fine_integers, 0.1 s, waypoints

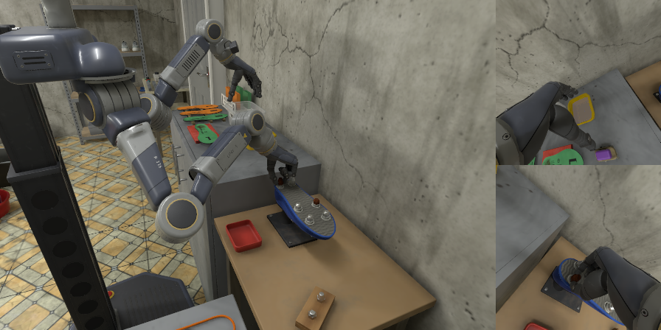R 499 -301 158, 1 0 -100, 99 -14 1, 6, tips 15 32 124, 15 62 126, 6 43 74, -10 40 66, -22 39 60. L 522 -50 363, 0 0 -100, -100 0 0, 96, tips 15 12 123, 21 -106 124, 4 -106 125, -13 -107 122, -28 -104 102. Base. Camera 23 -895 608, 46 76 -47, 86 -52 0
49930,-30130,15816,23666,20591,64,551,1480,3188,12401,1525,6160,12606,625,4317,7420,-1033,3972,6604,-2160,3905,5978,52160,-4965,36277,22206,-22215,-48,9600,1507,1200,12308,2108,-10567,12423,400,-10621,12529,-1253,-10689,12155,-2813,-10439,10221,0,0,0

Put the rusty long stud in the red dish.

49941,-30146,15770,21535,22913,-101,313,1480,3488,12400,1527,6180,12478,607,4328,7381,-1042,3978,6620,-2137,3902,5976,52110,-4975,36293,22205,-22218,-26,9600,1507,1200,12308,2108,-10567,12423,400,-10621,12530,-1253,-10689,12155,-2813,-10438,10221,-4,26,-1
